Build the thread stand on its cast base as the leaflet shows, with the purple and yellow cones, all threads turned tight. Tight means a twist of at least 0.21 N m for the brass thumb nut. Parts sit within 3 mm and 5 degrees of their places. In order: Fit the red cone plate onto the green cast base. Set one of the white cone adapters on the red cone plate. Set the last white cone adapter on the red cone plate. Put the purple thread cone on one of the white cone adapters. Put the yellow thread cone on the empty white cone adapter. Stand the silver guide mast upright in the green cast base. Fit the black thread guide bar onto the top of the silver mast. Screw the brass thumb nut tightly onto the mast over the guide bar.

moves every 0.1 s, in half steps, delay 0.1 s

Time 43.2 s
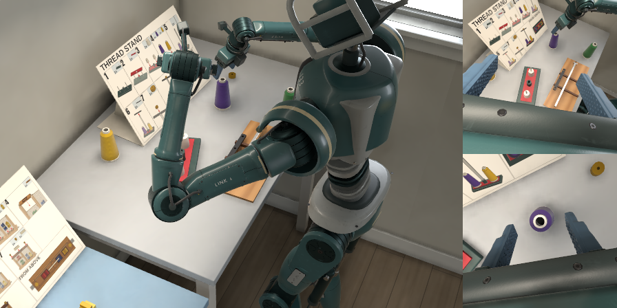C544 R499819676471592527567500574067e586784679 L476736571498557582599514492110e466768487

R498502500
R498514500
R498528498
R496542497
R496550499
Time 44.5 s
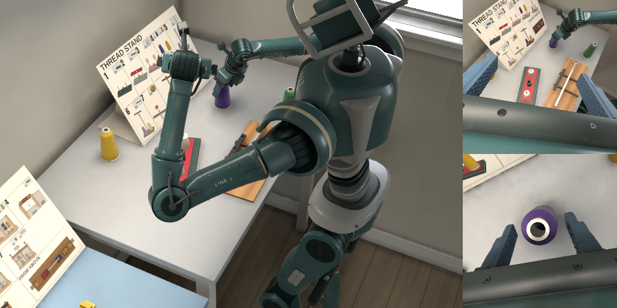C544 R498838676471592526567500574067e587790675 L476736571498557582599514492110e466768487

R500498500500500500460
R500500500500500500460
R500500500500500500460
R500500500500500500460
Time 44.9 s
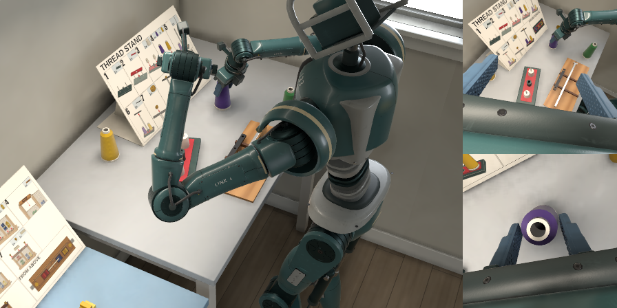C544 R498838676471592526567500574048e587790675 L476736571498557582599514492110e466768487

R500500500500500500460
R500500500500500500490
R500500500500500500490
R500500500500500500490
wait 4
R500482500
R500464498
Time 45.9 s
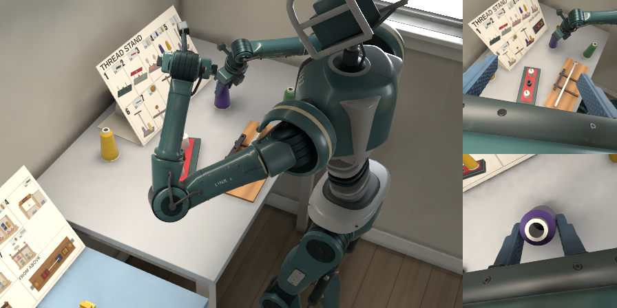C544 R498838676472592526567500574044e587790675 L476736571498557582599514492110e466768487

R497440495500498500500
R492426485500496500500
R485418465500490500500
R476422444500484500500
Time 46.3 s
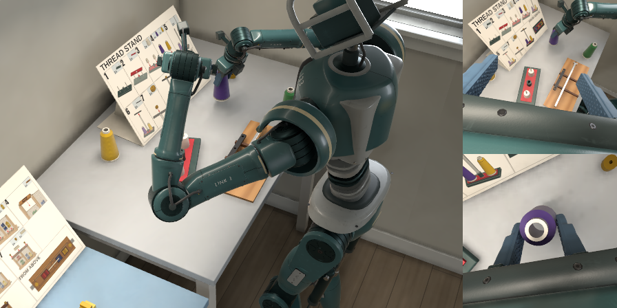C544 R497824674471592526566500575044e586787677 L476736571498557582599514492110e466768487

R467436422500478500500
R461454409500474500500
R458474403500472498500
R458488401500472500500
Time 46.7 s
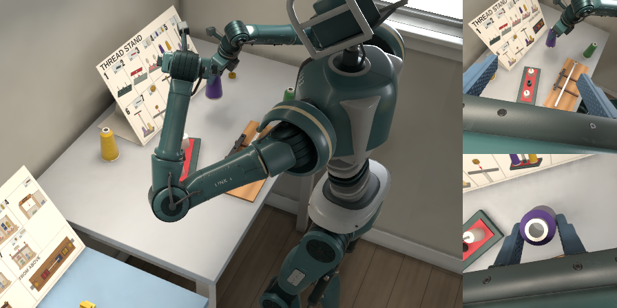C544 R490812656467592521552499586044e575783675 L476736571498557582599514492110e466768487

R459496397498470500500
R459496397498470500500
R457496396500470500500
R457496396500470500500
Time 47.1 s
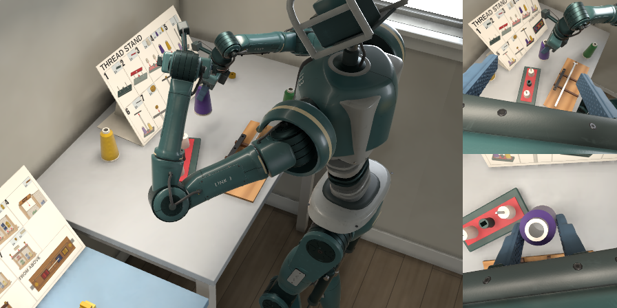C544 R481811634464592513532499595044e562784668 L476736571498557582599514492110e466768487

R459496397500470500500
R459498397500470500500
R459496397500472502500
R461496397498472500500
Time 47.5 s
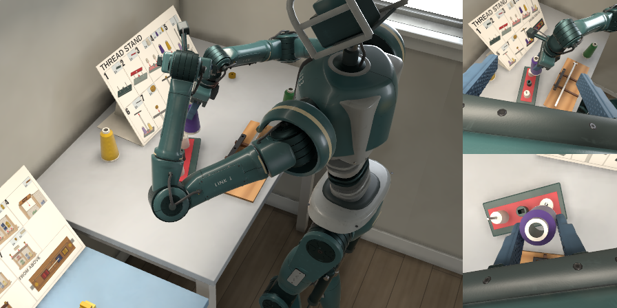C544 R472810612462592505510499600044e549782657 L476736571498557582599514492110e466768487

R462496403500472500500
R465496412500474500500
R476498434500480502500
R484498457500488502500
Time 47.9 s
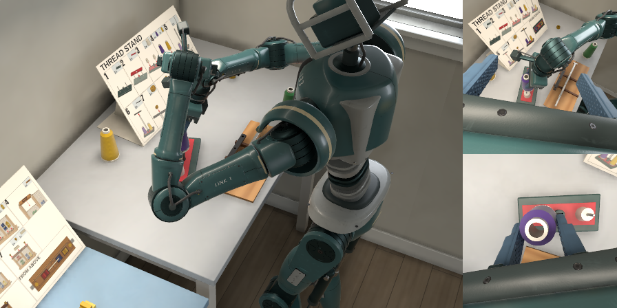C544 R465810591462593497490499599044e538779645 L476736571498557582599514492110e466768487

R493498481
R499498494498498500500
R500500500
R500500502
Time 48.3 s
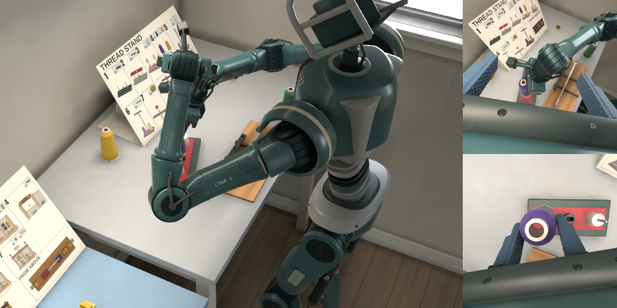C544 R464810587462592495486499599044e536779641 L476736571498557582599514492110e466768487

hold
R502506502
R501514504
R501522504
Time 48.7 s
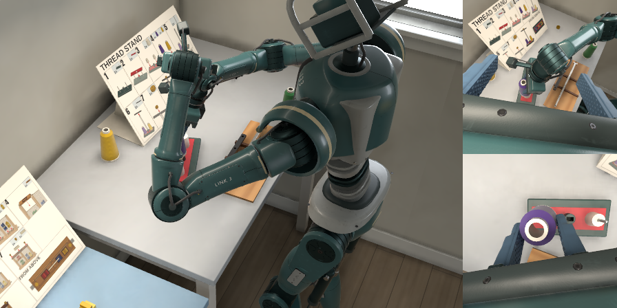C544 R464811588462592495486499599044e536779641 L476736571498557582599514492110e466768487

R502530502
R502540500e509526495
R500550500
R500556500
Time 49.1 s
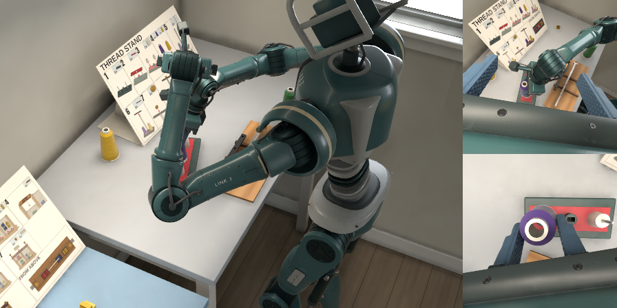C544 R464818588462592495486499599044e538783641 L476736571498557582599514492110e466768487

R500556500
R500548500
R500536500
R502526500
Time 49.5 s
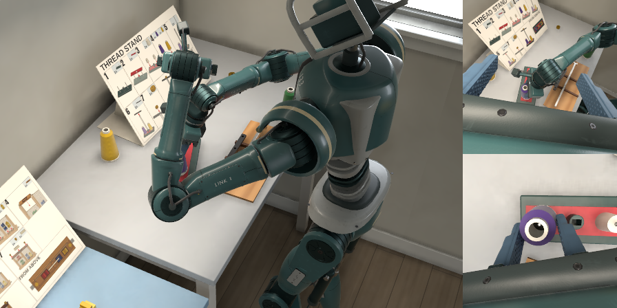C544 R464829588462592495486499599044e540788640 L476736571498557582599514492110e466768487

R500514500
hold
R500502500502500500523
hold
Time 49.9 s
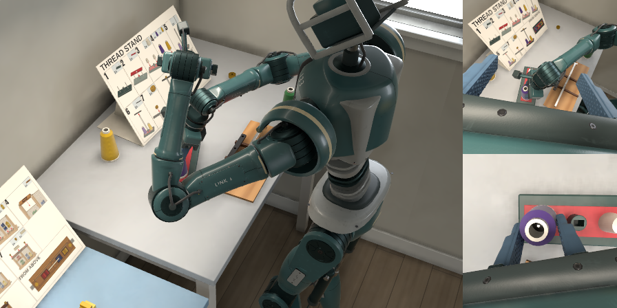C544 R464832588462592495486499599044e541789640 L476736571498557582599514492110e466768487

R500500500500500500500
hold
hold
hold
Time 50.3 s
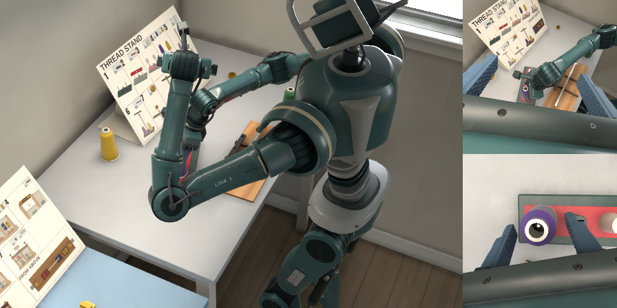C544 R464832588462592496486499599067e541789640 L476736571498557582599514492110e466768487

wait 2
R504484501 L491512507498496500460
R508466501 L480524513496492497460
R510446501 L464542523493486495462
R514432502 L451558531491482493500
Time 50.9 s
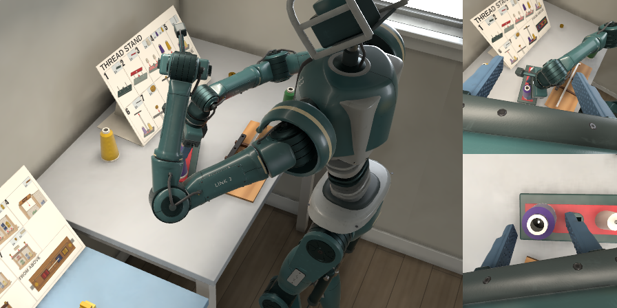C544 R465827588462592496486499599067e541788641 L473740573496559581599513496091e467769487

R528426504 L442570538489478492500
R542426506 L437574539487476492500
R559430511 L437574539487476492500
R575432515 L437574539487476490500
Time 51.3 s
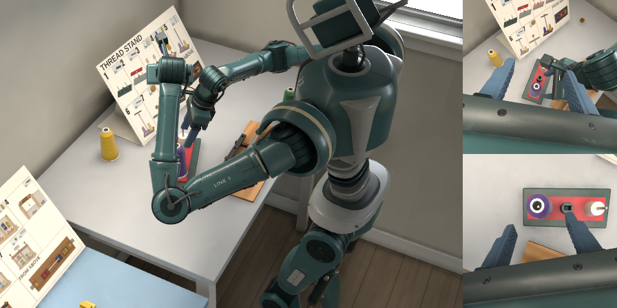C544 R472811589461592496486499599067e540783645 L461755580487566574599507511067e467773489

R580434518e520478543 L437574539487474490500
R580434518e518448555 L437574539487474492500
R582434516e517420561 L437576539489476492500
R582434516e521402560 L437574539489476492500
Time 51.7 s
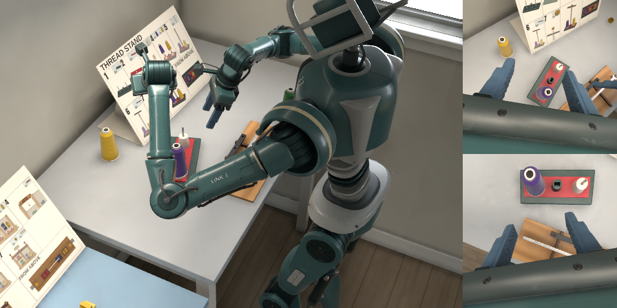C544 R489797593461592496486499599067e544776655 L447771589480574564596502528067e466777495

R582434516e528408555 L440574537487474492500
R582434516498500498500e532414543 L440574537487474492500
R579438516e533426535 L440574537487476492500
R571444515e536428530 L437572539487476492500
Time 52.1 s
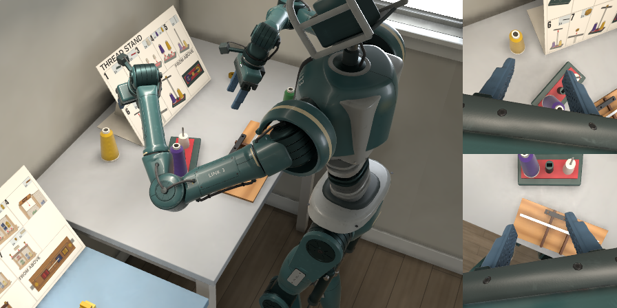C544 R507783597461592496486499599067e550757667 L434787597474581553589499545067e466781504

R553458510e529444521 L439572539489476492500
R534472505 L439574539489474492500
R516486502 L440572537487474492500
L440572537487476492500
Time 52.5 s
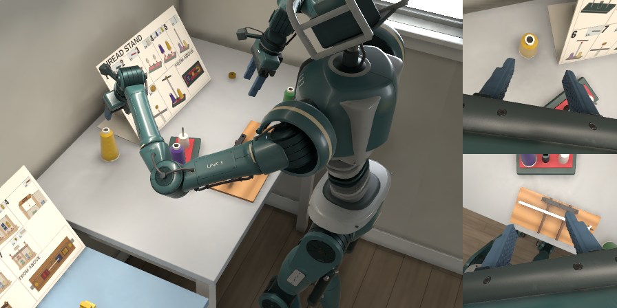C544 R517775599462592496486499599067e556746672 L421803605471587540580498560067e466783517

L444568536489478492500
L451560533491480495500
L464542525492484497500
L478526515496490497500
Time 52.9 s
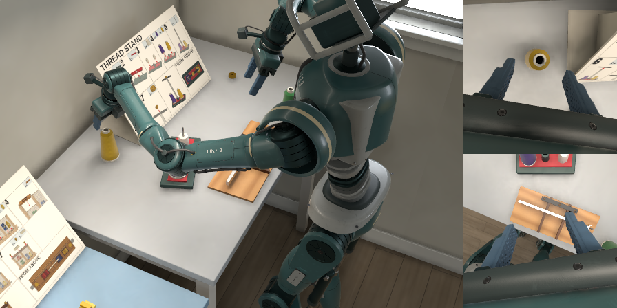C544 R517775600462592496486499599067e556745672 L410818612471592528570500572067e467780534

L489510506
L496502501500498500500
hold
L500500500
L500502502
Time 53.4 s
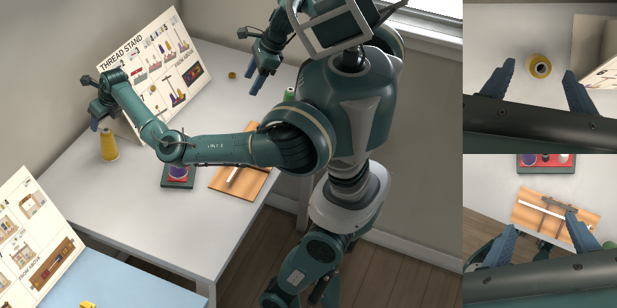C544 R517775599462592496486499599067e556746672 L407820613471592526567500574067e468778539

L500514502
L501526504
L503542507
L503550507
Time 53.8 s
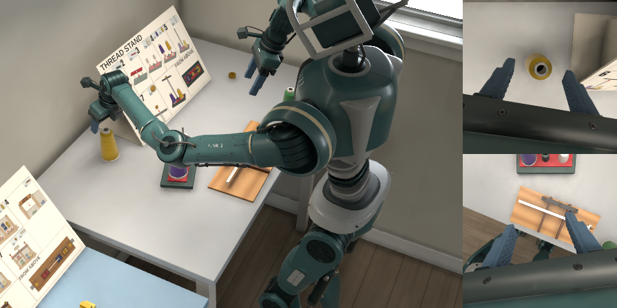C544 R517775599462592496486499599067e556746672 L407823613471592526567500574067e468779540

L502554502
L500552500
L500542500
L502528502
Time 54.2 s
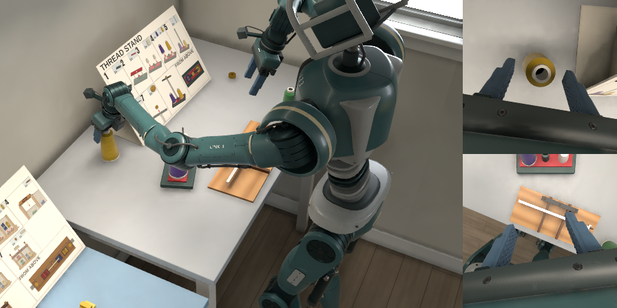C544 R517775599462592496486499599067e556746672 L408834614471592526567500574067e471782541

L500518502
L500512500
L500506500
hold
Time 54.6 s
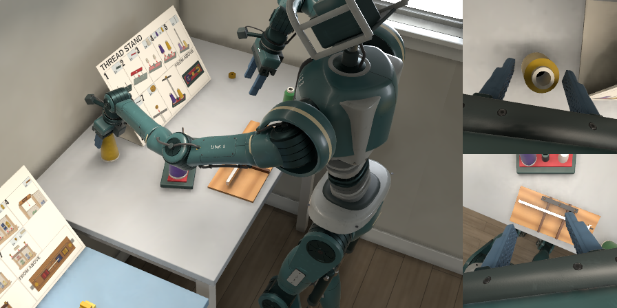C544 R517775600462592496486499599067e556746672 L408838614471592526567500574067e472783542

hold
L500500500500500500460
L500500500500500500460
L500500498500500500460
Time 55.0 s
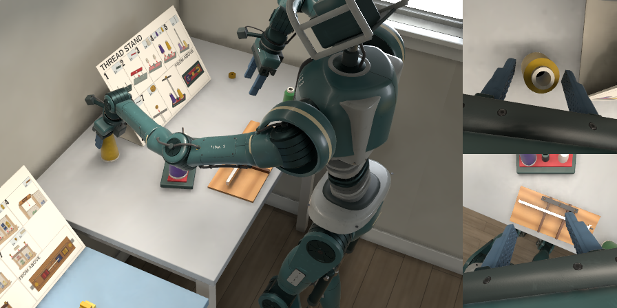C544 R517775600462592496486499599067e556746672 L408839614471592526567500574060e472784542

L500500498500500500460
L500500500500500500460
L500500500500500500490
L500500500500500500490
L500500500500500500490
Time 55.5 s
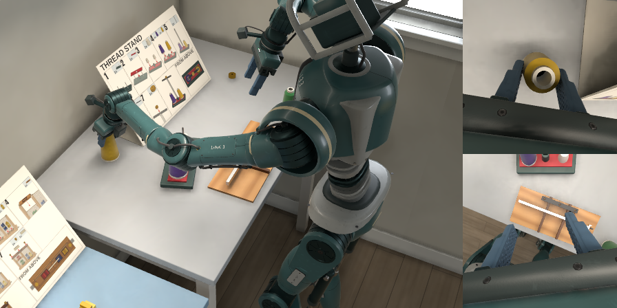C544 R517775600462592496486499599067e556746672 L408839614471592526567500574044e472784542

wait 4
L500484500
L502466500
L510444501500502500500
L526434502500506500500e493498479
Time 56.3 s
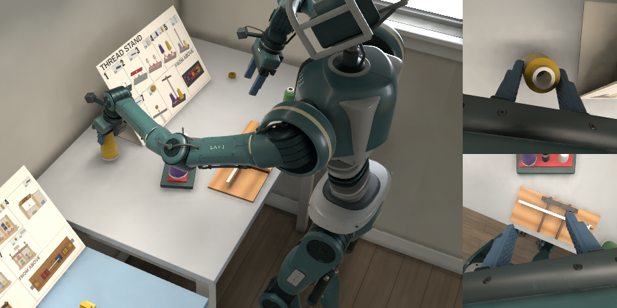C544 R517775600462592495486499599067e556746672 L408835614471592526567500574044e471783541

L556438506500512500500
L582452508500518500500
L596460508500520500500
L600460509500522498500
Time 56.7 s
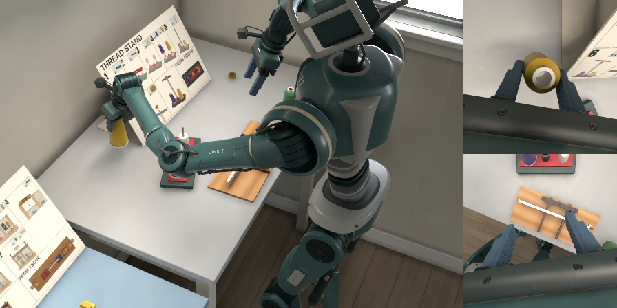C544 R517775600462593495486499599067e556745672 L419823616473592529573500568044e470784535

L602460509498522498500
L602462509498522498500
L602464509500522500500
L602466509500522500500
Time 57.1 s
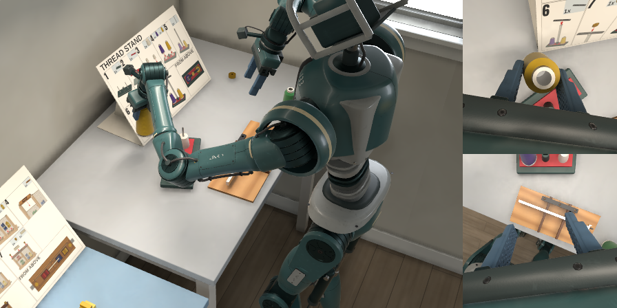C544 R517775600462593495486499599067e556745672 L441814618478592532583500556044e470787531

L598476511498520498500
L590488509498520498500
L566502508500514498500
L540510504500508500500
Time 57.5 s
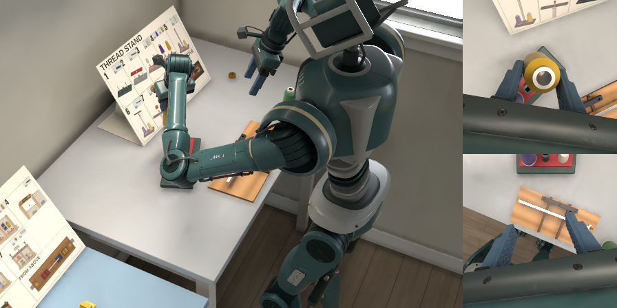C544 R517775600462592495486499599067e556745672 L461809620483592535590500543044e471788532

L520510503500504500500
hold
hold
hold
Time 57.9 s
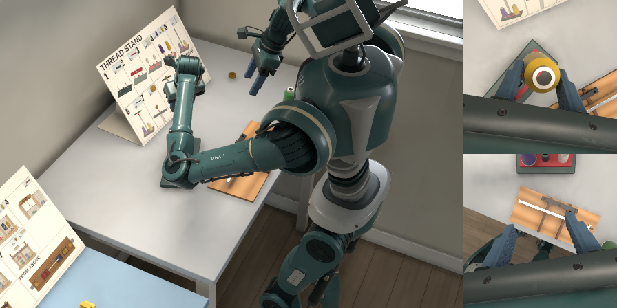C544 R517775600462592496486499599067e556745672 L467811620485592535592500539044e472790532

L500506498
L502514498
L502524498
L500530500e509518493
L500540500e511522492
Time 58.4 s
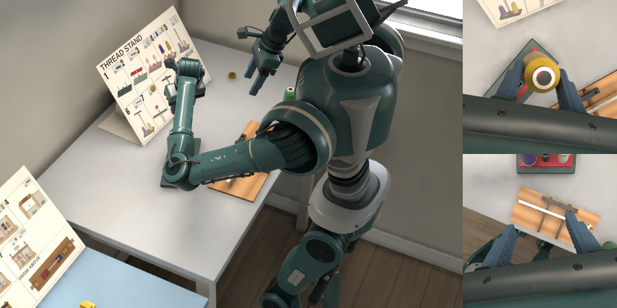C544 R517775600462592496486499599067e556745672 L467813620485592535592500539044e472791531

L500550500e512524490
L500556500
L500556500
L500548500
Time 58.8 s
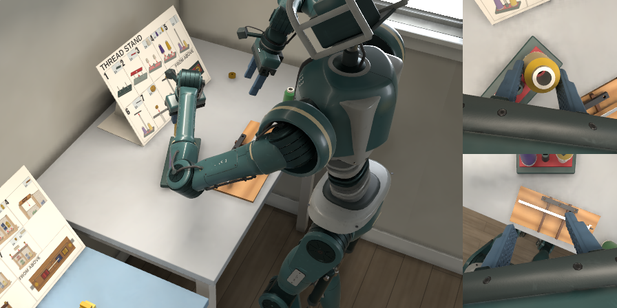C544 R517775600462592496486499599067e556746672 L467824620485592535592500539044e475796529

L500538498
L500522500
L500512500
L500504500
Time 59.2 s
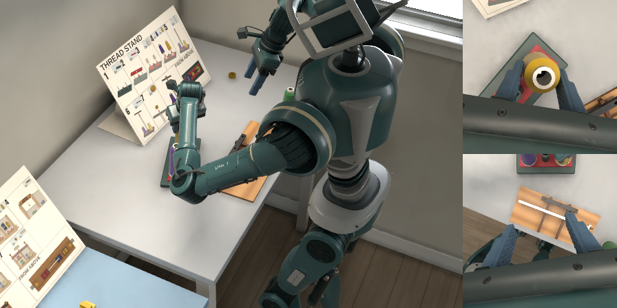C544 R517775599462592496486499599067e556745672 L467832620485592535592500539044e476799528

L500502500500500500523
hold
hold
hold
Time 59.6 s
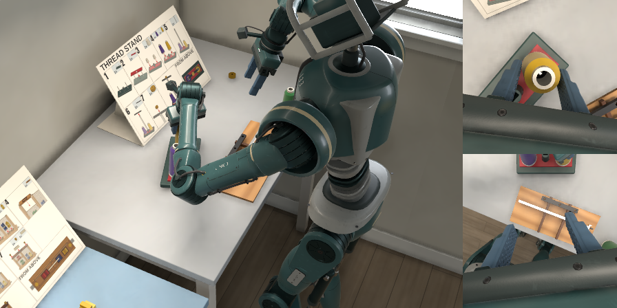C544 R517775599462592496486499599067e556746672 L467833620485592536592500539054e477799528

hold
hold
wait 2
R501516504500494502460 L501484496
R502536510500484502460 L503466492
